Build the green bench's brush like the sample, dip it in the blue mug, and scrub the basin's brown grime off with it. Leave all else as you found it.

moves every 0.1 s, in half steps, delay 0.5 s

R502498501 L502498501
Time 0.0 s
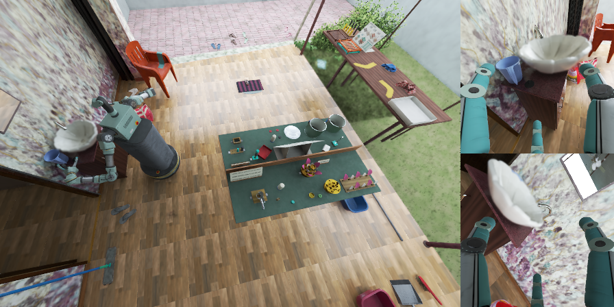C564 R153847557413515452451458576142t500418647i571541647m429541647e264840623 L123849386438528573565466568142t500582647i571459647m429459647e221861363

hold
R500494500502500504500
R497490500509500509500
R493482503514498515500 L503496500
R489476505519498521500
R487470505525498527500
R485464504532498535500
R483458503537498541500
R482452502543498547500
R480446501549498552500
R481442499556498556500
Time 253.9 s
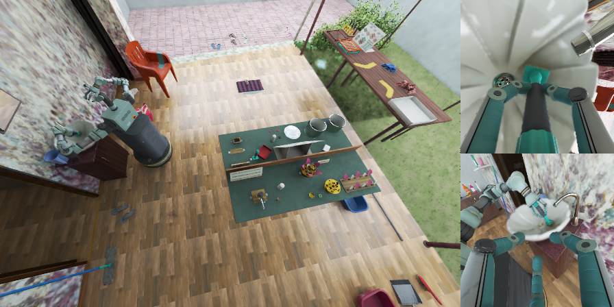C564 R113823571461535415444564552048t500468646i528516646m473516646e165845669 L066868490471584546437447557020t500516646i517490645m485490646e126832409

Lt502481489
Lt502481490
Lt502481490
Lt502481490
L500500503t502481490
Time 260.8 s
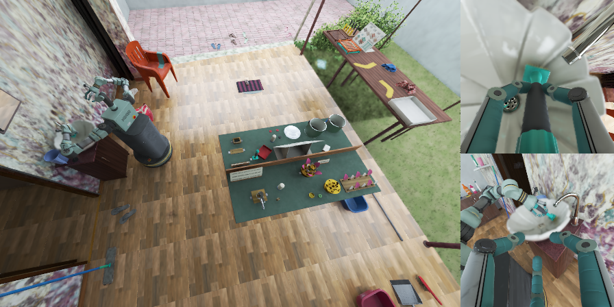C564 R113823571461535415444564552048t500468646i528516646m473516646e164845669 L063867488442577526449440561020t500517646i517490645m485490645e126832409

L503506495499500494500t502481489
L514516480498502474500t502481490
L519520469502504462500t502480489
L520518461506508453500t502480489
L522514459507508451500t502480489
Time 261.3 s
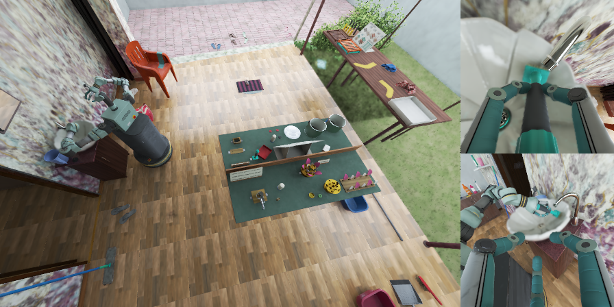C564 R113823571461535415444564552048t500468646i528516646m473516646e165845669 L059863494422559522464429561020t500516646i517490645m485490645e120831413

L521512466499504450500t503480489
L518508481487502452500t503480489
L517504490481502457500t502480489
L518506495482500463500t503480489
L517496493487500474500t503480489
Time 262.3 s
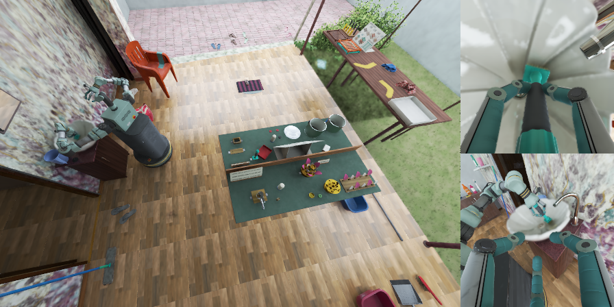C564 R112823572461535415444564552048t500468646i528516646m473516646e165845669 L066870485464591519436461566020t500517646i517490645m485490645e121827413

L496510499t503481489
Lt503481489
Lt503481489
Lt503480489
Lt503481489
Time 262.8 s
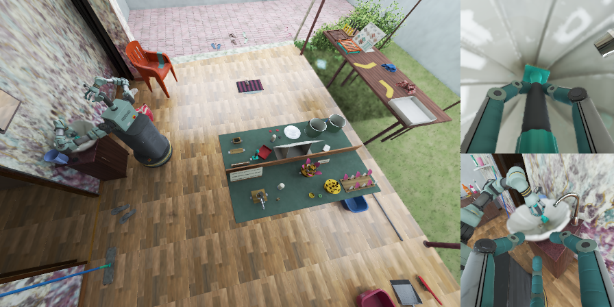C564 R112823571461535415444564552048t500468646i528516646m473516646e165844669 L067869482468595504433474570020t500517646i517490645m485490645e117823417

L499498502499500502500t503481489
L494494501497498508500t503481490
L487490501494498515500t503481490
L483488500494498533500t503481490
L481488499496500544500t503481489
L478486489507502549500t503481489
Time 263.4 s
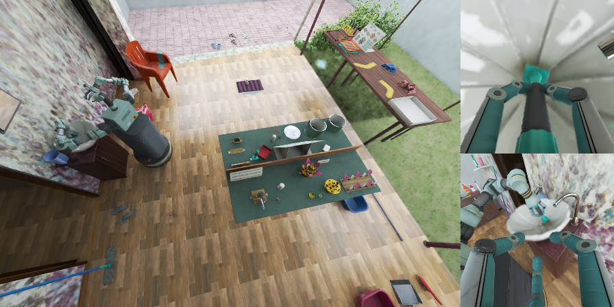C564 R113823571461535415444564552048t500468646i528516646m473516646e164845669 L067870482466594503433474570020t500516646i517490645m485490645e117823417

L471482482515504545500t503481489
L464478475522506538500t503481490
L461474475523506533500t503481490
L465472480518506527500t503481490
L472472488511504520500t503481489
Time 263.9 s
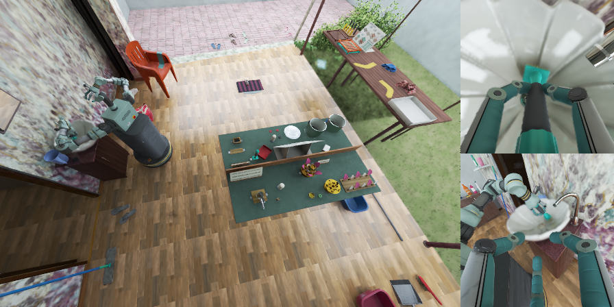C564 R112823571461535415444564552048t500468646i528516646m473516646e164845669 L063869482449586500439463570020t500516646i517490645m485490645e118823417

L481480496504502512500t503481489i468518475m527512482
Lt503481489
L493494500t502481490i467520473
Lt502482490m529511482
L496496499t502482490i468521474
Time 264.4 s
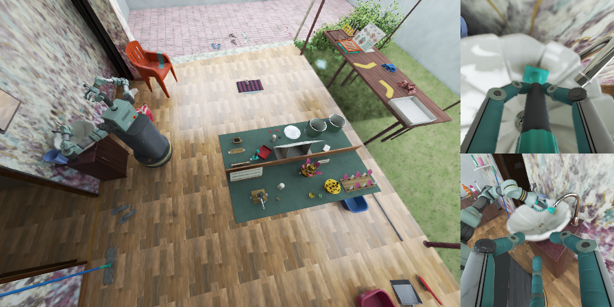C564 R113823571461535415444564552048t500468646i528516646m473516646e164845669 L055863477429569514455439565020t500516646i516490645m484490645e128831407

Lt502482490i469521474
L498498499t502482490
L506506502498500499500t502482490
L515516506495498494500t502482490
L528524515487496484500t502482490
L537528524480494476500t502481490i469519475
L538522527478492472500t502481490
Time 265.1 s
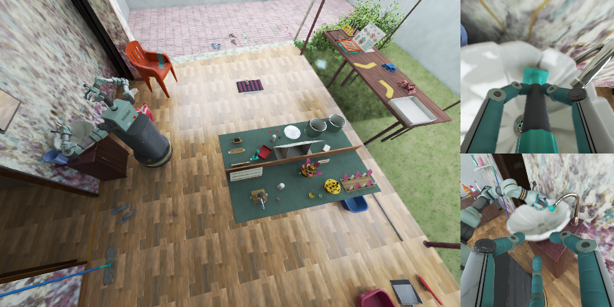C564 R113823571461535415444564552048t500468646i528516646m473516646e164845669 L054862477427567515456438565020t500516645i515488645m483490646e129831407

L531514522481494475500t502481490
L511504505494498491500t502481490
L490494490508504510500t502481490
L472484478520506524500t502481490
L464476475522506528500t502481490
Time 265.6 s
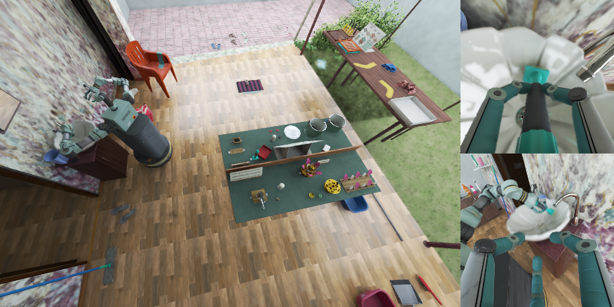C564 R112823571461535415444564552048t500468646i528516646m473516646e164845669 L059866480435576506448449569020t500517646i517490645m484490645e123828411

L466470479518504527500t502481490
L472472488511504520500t502481490i468519475
L490488498504502508500t502481490
L508508503496500495500t502481490
L524520512489496485500t502482490i469520475
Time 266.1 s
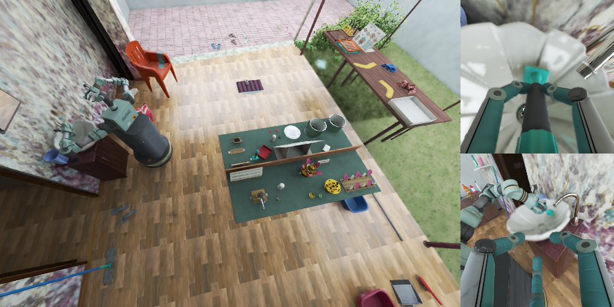C564 R113823571461535415444564552048t500468646i528516646m473516646e164845669 L058866479433574509450446567020t500517646i516490645m484490645e124829411

L535526520482494477500t502481490e456474530
L540522526477494469500t502481490e443458546
L539516528477494464500t502481490e439454552
L533512519483496454500t502481489
L525508510494498449500t502481489
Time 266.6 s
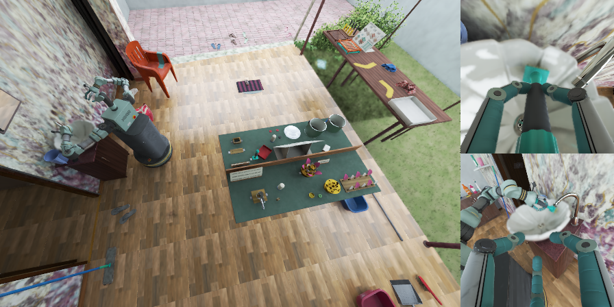C564 R113823571461535415444564552048t500468646i528516646m473516646e164845669 L055863477428568514455439565020t500516646i516490645m484490645e129832407

L520506502501498454500t502481489m528510482
L519504501502500462500t502481490
L519496501501500474500t502481490
L517486500498500482500t502481490
L513486495488498486500t502481490
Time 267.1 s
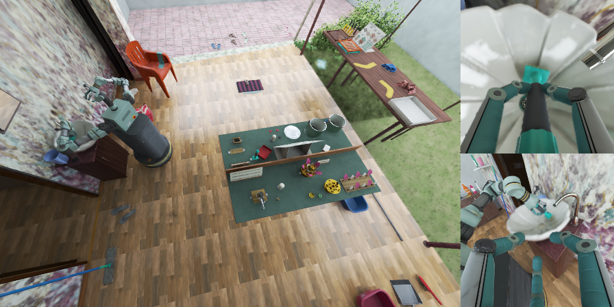C564 R112823572461535415444564552048t500468646i528516646m473516646e164845669 L063869482448586500439463570020t500516646i516490645m484490645e119825415

L510494490476496488500t502481490
L501506488476496495500t502481489
L499512492484498501500t502481489
Lt502481490
L501502498t502481490
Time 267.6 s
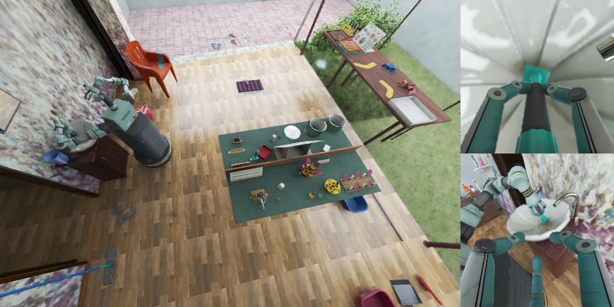C564 R112823571461535415444564552048t500468646i528516646m473516646e164845669 L067869482471596500432479570020t500516646i516490645m484490645e116822419

Lt502481489
Lt502481489
Lt502481489
L498500496499500502500t502481490
L495496494494500508500t502481490
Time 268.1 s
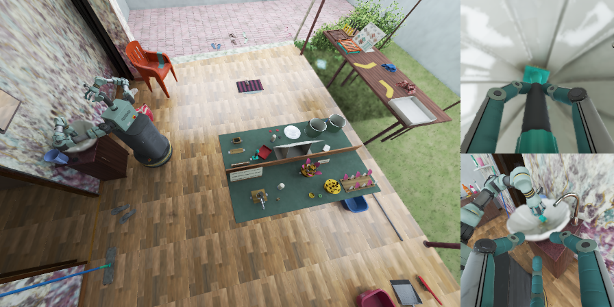C564 R113823572461535415444564552048t500468646i528516646m473516646e165845669 L068870480473596488430489571020t500516646i516490645m484490645e113819423

L490490490486500517500t502481490
L485490490478500531500t502481490
L483488490472498539500t502481490
L475486494465498536500t502481490
L463484496462496527500t502481489
L457478499460494518500t502481489m528510483
L457474499464492513500t502481489
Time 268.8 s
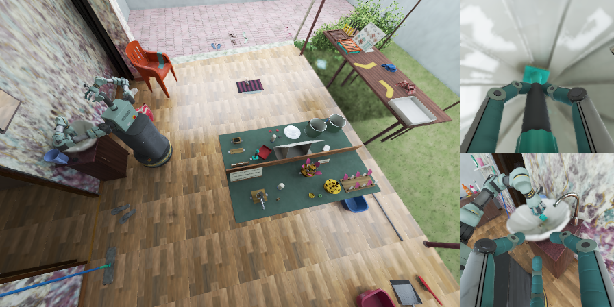C564 R112823571461535415444564552048t500468646i528516646m473516646e164845669 L065869478465592481431488571020t500516646i516490645m484490645e112817424

L463470496472494512500t502481490
L471472489480496511500t502481490
Lt502481490
L493490493t502481489
L498498496t502481489
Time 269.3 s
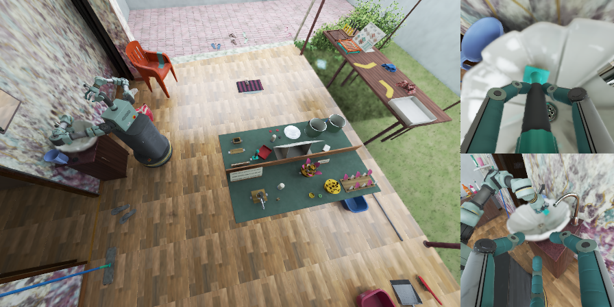C564 R112823572461535415444564552048t500468646i528516646m473516646e164845669 L057865477449574457431494572020t500516646i516490645m484490645e106809435

Lt502481489
Lt502481490
Lt502481490
L501502498t502481490
L510510502507502497500t502481490
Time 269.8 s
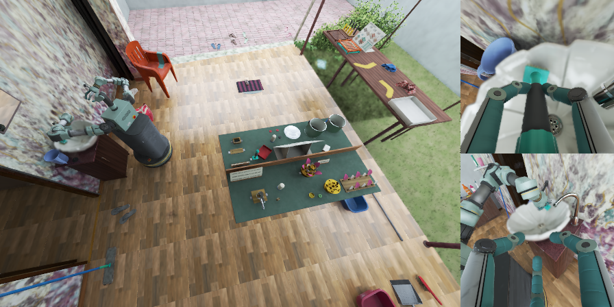C564 R113823572461535415444564552048t500468646i528516646m473516646e165845669 L053861476447568449429497571020t500516646i516490645m484490645e105805440

L521520505515504493500t502481490
L537528504524506490500t502481490
L546528501532508489500t502481490
L548524497535508488500t502481489
L538514498531506490500t502481489
L513502499510502497500t502481489
L484490501488498504500t502481490
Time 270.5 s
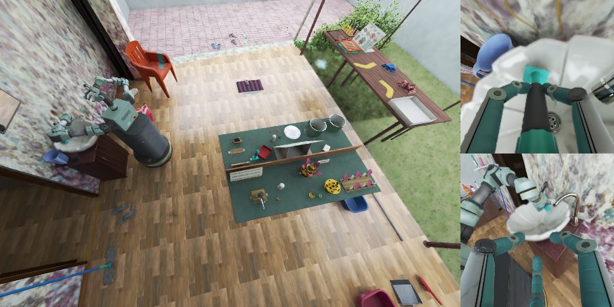C564 R112823572461535415444564552048t500468646i528516646m473516646e164845669 L056864477448572455430495572020t500516646i516490645m484490645e105808437

L463480503470494508500t502481490
L457474502466492510500t502481490
L462470495470494511500t502481489
L473472490480496511500t502481489
L492488494494500505500t502481489
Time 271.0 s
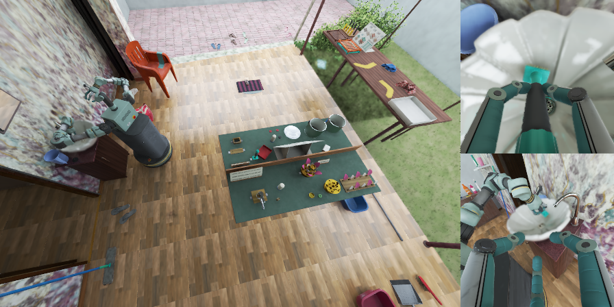C564 R113823571461535415444564552048t500468646i528516646m473516646e165845669 L061867477450580467432488573020t500516646i516490645m484490645e109813429

L512508501507500497500t502481490
L528522502519504494500t502481489
L540526502529506491500t502481489
L547522499535508488500t502481489
L547516499540508482500t502481490
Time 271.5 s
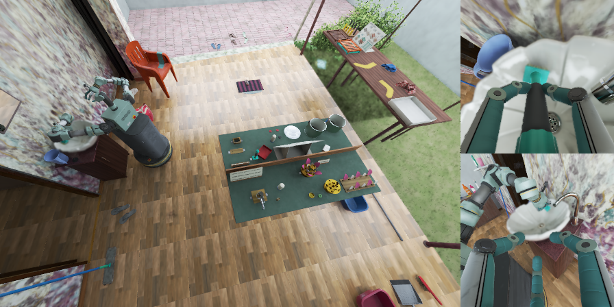C564 R112823572461535415444564552048t500468646i528516646m473516646e164845669 L054862476447569451430497571020t500516646i516490645m484490646e105806438

L538510502540504472500t502481489
L527506507534502463500t502481489
L519506508527500462500t502481489
L515504510520500468500t502481490
L516494509515500479500t502481489
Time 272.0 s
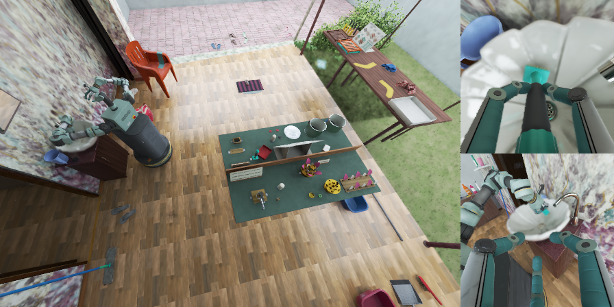C564 R112823571461535415444564552048t500468646i528516646m473516646e165845669 L062868477451582469432487572020t500516646i516490645m484490645e109814428

L515486506507500483500t502481489
L516486499495498482500t502481489
L512494494486496478500t502481490
L509508491484496484500t502481489
L501512491487498494500t502481489
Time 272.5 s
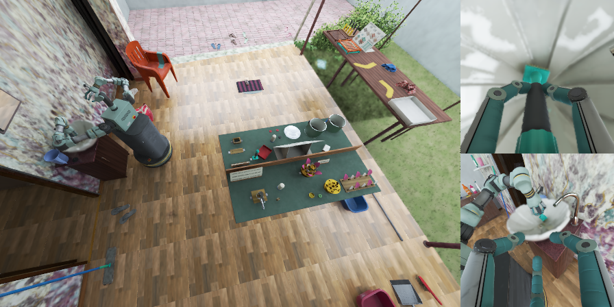C564 R112823571461535415444564552048t500468646i528516646m473516646e164845669 L067870479472595486430490571020t500516646i517490645m485490645e112818423

L500510493t502481489
Lt502481489
Lt502481489
Lt502481489
Lt502481489
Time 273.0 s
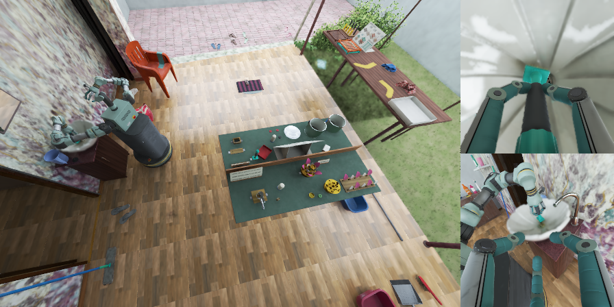C564 R112823572461535415444564552048t500468646i528516646m473516646e164845669 L069870478486597480428503569020t500516646i517490645m485490645e110816427

L501500496497500500500t502481489
L500496490488500506500t502481489
L496492485476500513500t502481490
L494490481463500521500t502481489
L495490479457500526500t502481489
L501484471461502534500t502481490i468518475
L506480460472504539500t502481490
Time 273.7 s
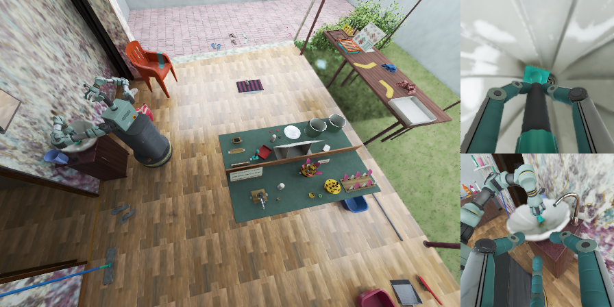C564 R113823572461535415444564552048t500468646i528516646m473516646e165845669 L069870478485597479428504569020t500517646i516490645m484490645e109815427

L507476451481506541500t502481490
L506474450486506537500t502481489m528510482
L500472458487504525500t502481489
L496472470488502516500t502481490
L494482481t502481489i467519473
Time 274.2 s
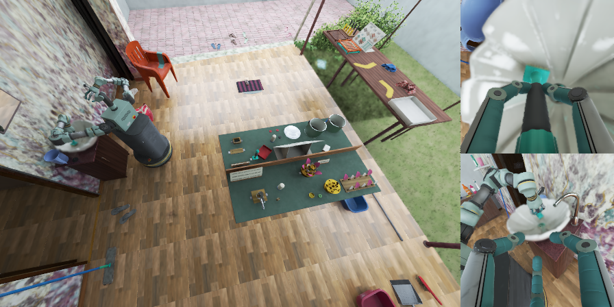C564 R112823572461535415444564552048t500468646i528516646m473516646e164845669 L068868473471585457427510568020t500517646i517490645m485490645e108809432

L497492490495500504500t502481490i468519474
L499498494t502481489
Lt502481490
Lt502481489i467520473
L501502498501500498500t502481490
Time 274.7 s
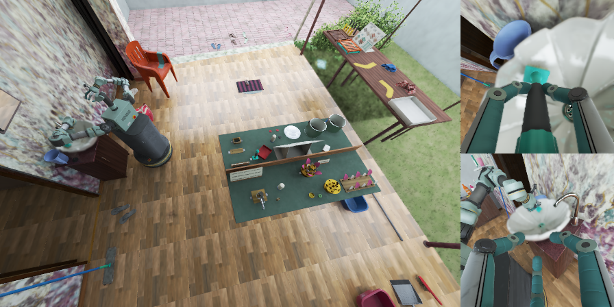C564 R113823572461535415444564552048t500468646i528516646m473516646e165845669 L067861464449569449429500570020t500517646i516490645m484490645e114805427

L504512508503500495500t502481489
L505522518508498489500t502481490i469519475
L504530532511496478500t502481489i468518475
L500530542512494469500t502481490
L496524544513494465500t502481490
L496518537512494469500t502481490
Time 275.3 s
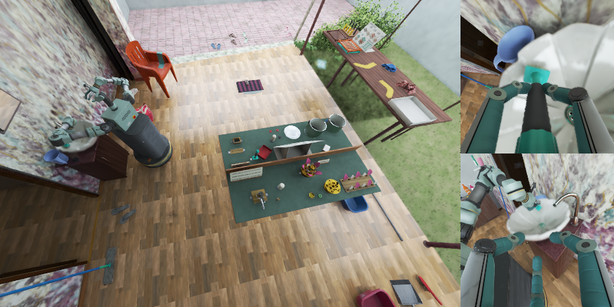C564 R113823572461535415444564552048t500468646i528516646m473516646e164845669 L067861463448568448429500571020t500517646i516490645m484490645e114805427

L500506510505498489500t502481490
L504492483496502512500t502481490
L508480461491506530500t502481490
L506472453487508535500t502481490
L501468457486506530500t502481490
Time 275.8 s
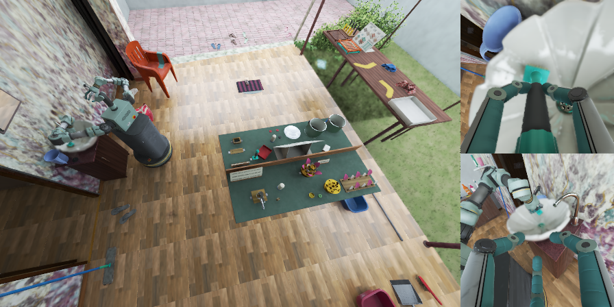C564 R112823571461535415444564552048t500468646i528516646m473516646e164845669 L068866470462579452427506569020t500517646i517490645m485490645e109807432

L497470469488502521500t502481490
L500490490495500507500t502481490i467519474
L504510508503500495500t502481489i468519474
L504524525510498483500t502481489i468518475
L501526537512494472500t502481490
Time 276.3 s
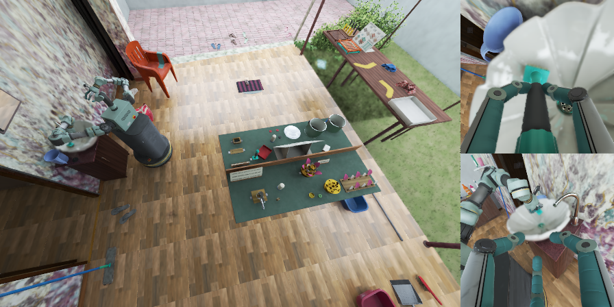C564 R113823571461535415444564552048t500468646i528516646m473516646e165845669 L068864466454574451429502570020t500517646i517490645m485490645e113806428

L497524547514492463500t502481490
L495520548519492459500t502481490
L499514536529496462500t502481490
L504508525539500469500t502481490
L508506516541500477500t502481490
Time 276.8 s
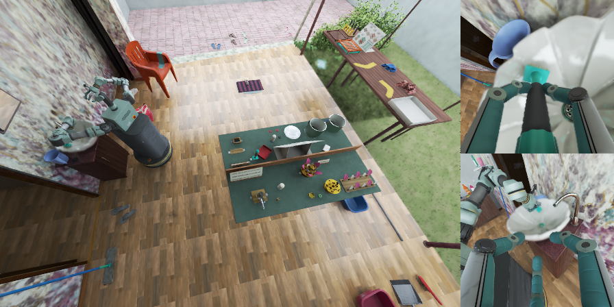C564 R112823572461535415444564552048t500468646i528516646m473516646e164845669 L068864466452572450429501570020t500517646i517490645m485490645e113806428

R504496498 L511502515534500483500t502481490
L510492514522500489500t502481490
L508482513513502495500t502481490
Lt502481490
L505486503503500500500t502481490
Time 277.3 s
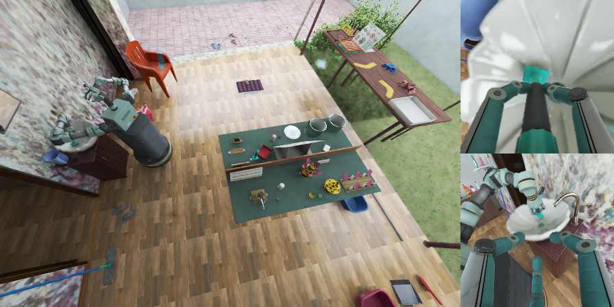C564 R112823572461535415444564552048t500468646i528516646m473516646e164845669 L068869475477590463427509568020t500517646i517490645m485490645e108811431

L504494501t502481490
Lt502481490
Lt502481490
L503492502t502481490
L507470505t502481490m527511483
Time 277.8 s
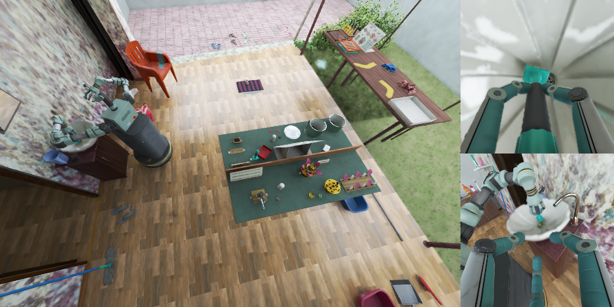C564 R112823571461535415444564552048t500468646i528516646m473516646e165845669 L070868478485597480428503570020t500517646i517490645m485490645e110814427

L508442503503500500500t502481490
L510412490509500494500t502481490
L509396470518500488500t502481490
L506388446523500485500t502481490
L504392429526498484500t502481490
L499404418522500486500t502481490
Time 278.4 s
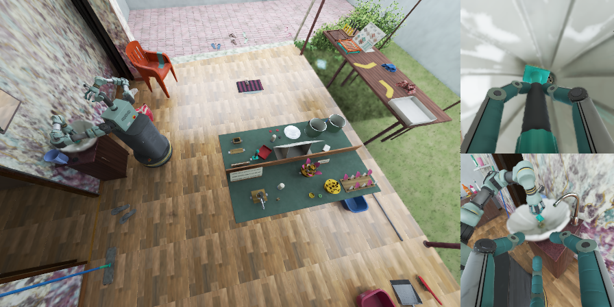C564 R112823571461535415444564552048t500468646i528516646m473516646e165845669 L070867479485597480428504570020t500517646i517490645m485490645e110813427

L493418412518500488500t502481490
L489434409510500492500t502481490
L487446410t502481490
L490460424500500497500t502481490
L492472445t502481489
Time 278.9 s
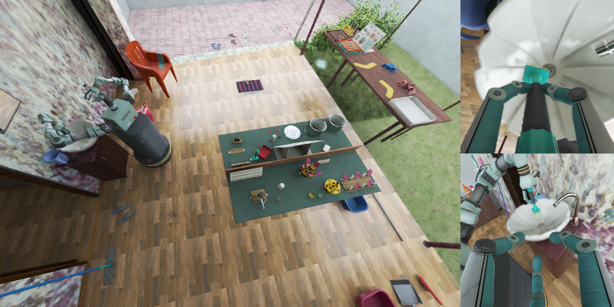C564 R113823571461535415444564552048t500468646i528516646m473516646e165845669 L071845471493600493428500570020t500517646i517490645m485490645e118806423

L496484470t502481489
Lt502481490
Lt502481490
Lt502481490
Lt502481490
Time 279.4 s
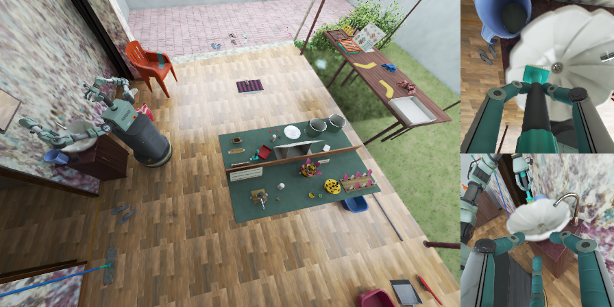C564 R112823571461535415444564552048t500468646i528516646m473516646e165845669 L069831451500600502428499569020t500517646i517490645m485490645e126799419

Lt502481490
Lt502481490
L503496502t502481490
Lt502481490
Lt502481490
L503494502t502481490
Lt502481490
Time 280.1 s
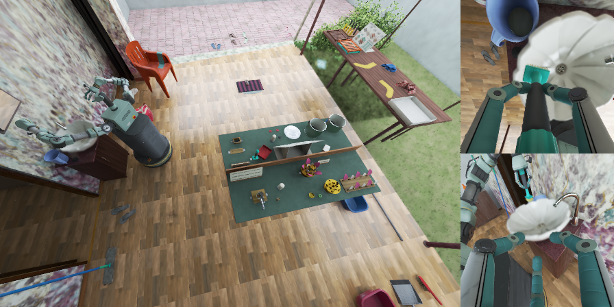C564 R112823571461535415444564552048t500468646i528516646m473516646e164845669 L068830448500600501428499569020t500517646i517490645m485490645e126799419

Lt502481490
Lt502481490
Lt502481490
L506508516496500499500t502481490
L508526537487500501500t502481490
L510548566477500501500t502481490
L512562584472500502500t502481490
L514572598467500501500t502481490
L516578602466500500500t502481490
L515580596466500500500t502481490
L515582589467500501500t502481489
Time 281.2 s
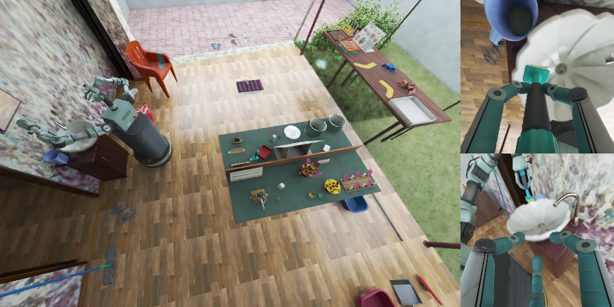C564 R112823571461535415444564552048t500468646i528516646m473516646e164845669 L068832450501600499428501569020t500517646i517490645m485490645e125799420

L512580562474500502500t502481489
L509578529484500501500t502481489
L507568497493500500500t502481489
L504556481t502481490
L504540481t502481490
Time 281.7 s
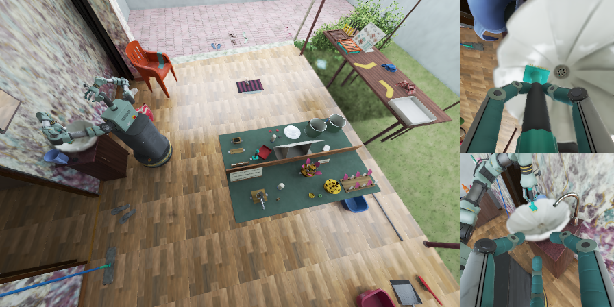C564 R112823571461535415444564552048t500468646i528516646m473516646e164845669 L071850472500596471428520567020t500517646i517490645m485490645e111801434

L500526486t502481490
L501514491t502481490
Lt502481489
Lt502481489
Lt502481490
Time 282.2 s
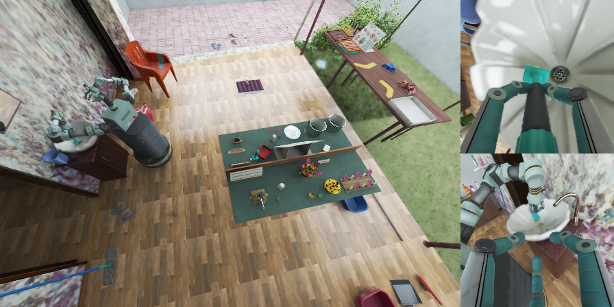C564 R112823571461535415444564552048t500468646i528516646m473516646e165845669 L072866476499592461428526564020t500517646i517490645m485490645e106808436

Lt502481490
Lt502481490
Lt502481490
Lt502481490
Lt502481490
L501498498t502481490
Lt502481490
Lt502481489
Lt502481489i467518474
Lt502481489
L502498497497500500500t502481490i468518475
L503496492483500500500t502481490
L502492487470498498500t502481490
